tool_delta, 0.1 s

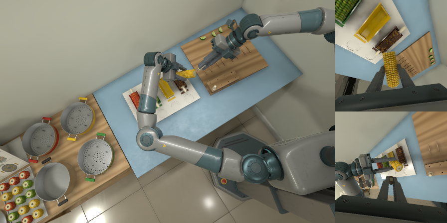R 113 794 432, -61 77 -18, 79 61 -5, 14. L 27 916 452, 52 84 14, 4 -19 98, 45. Base. Camera 1086, -7 96 26, 100 7 0

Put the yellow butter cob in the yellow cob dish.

R513473535509498501486 L534467459495481466488 B500500500
